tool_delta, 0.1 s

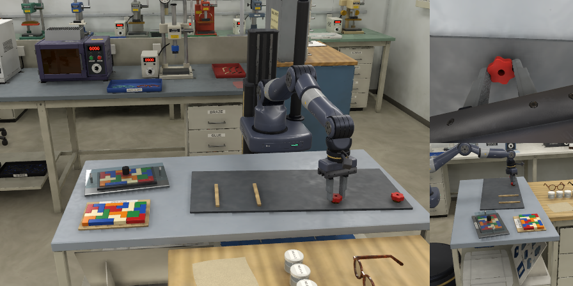R 378 682 1225, 3 100 -8, -94 0 -34, 34. Base. Camera 716, 0 38 92, 100 0 0

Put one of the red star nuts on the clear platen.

R500500493500500500494
